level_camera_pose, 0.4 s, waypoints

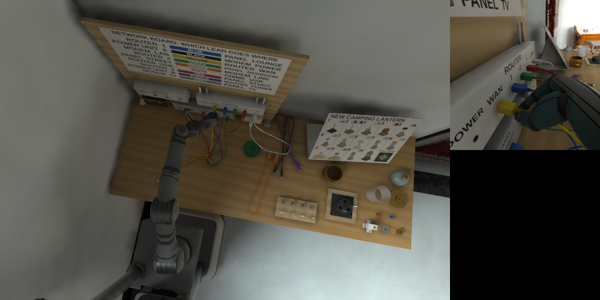R -38 1159 397, 15 65 75, 98 0 -19, 0, tips 12 35 103, 14 43 104, 6 38 53. Base. Camera 1356, 1 98 19, 100 -1 0
R490790349515565575598500481000t500500500i500500500m500500500 B500500500

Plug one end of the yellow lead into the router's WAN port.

R490790351514565575598500481000t503512495i503487494
